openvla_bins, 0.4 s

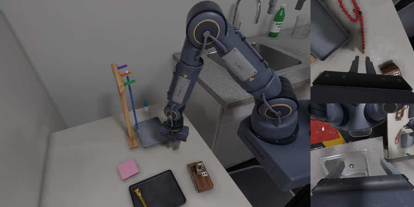R 484 -355 659, 7 77 64, -97 20 -14, 110. L 88 190 807, 6 77 64, 93 19 -33, 20. Camera 717, -7 -77 -64

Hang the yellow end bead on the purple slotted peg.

128 128 128 128 128 128 255 129 132 132 131 162 155 46
